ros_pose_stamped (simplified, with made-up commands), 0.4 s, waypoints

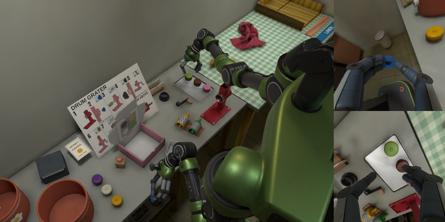R 646 -569 115, 0 0 -100, -62 -79 0, 56, tips 0 -37 145, 12 36 147, -12 36 147. L 354 180 121, -12 81 -58, 80 -27 -54, 22, tips 0 19 145, 12 -20 147, -12 -20 146. Base. Camera 57 536 1232, 36 -53 -77, -82 -57 1
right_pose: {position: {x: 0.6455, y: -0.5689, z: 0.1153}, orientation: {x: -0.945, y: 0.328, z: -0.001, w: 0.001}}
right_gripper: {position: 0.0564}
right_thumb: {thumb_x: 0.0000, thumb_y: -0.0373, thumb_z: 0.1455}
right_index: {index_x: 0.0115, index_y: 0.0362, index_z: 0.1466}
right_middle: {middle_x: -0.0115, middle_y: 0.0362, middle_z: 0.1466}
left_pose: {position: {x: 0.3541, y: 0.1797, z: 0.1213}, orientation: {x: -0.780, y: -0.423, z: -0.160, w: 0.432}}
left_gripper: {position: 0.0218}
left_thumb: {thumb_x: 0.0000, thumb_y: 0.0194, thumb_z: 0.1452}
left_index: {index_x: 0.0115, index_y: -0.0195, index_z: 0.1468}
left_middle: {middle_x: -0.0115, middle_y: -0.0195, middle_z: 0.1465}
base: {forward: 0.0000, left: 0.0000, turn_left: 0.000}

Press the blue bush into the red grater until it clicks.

right_pose: {position: {x: 0.6460, y: -0.5701, z: 0.1140}, orientation: {x: -0.945, y: 0.328, z: 0.000, w: 0.002}}
right_gripper: {position: 0.0563}
right_thumb: {thumb_x: 0.0000, thumb_y: -0.0372, thumb_z: 0.1456}
right_index: {index_x: 0.0115, index_y: 0.0366, index_z: 0.1466}
right_middle: {middle_x: -0.0115, middle_y: 0.0366, middle_z: 0.1466}
left_pose: {position: {x: 0.3543, y: 0.1783, z: 0.1215}, orientation: {x: -0.780, y: -0.423, z: -0.160, w: 0.432}}
left_gripper: {position: 0.0071}
left_thumb: {thumb_x: 0.0000, thumb_y: 0.0149, thumb_z: 0.1438}
left_index: {index_x: 0.0115, index_y: -0.0153, index_z: 0.1456}
left_middle: {middle_x: -0.0115, middle_y: -0.0153, middle_z: 0.1453}
base: {forward: -0.0097, left: -0.0634, turn_left: -0.017}
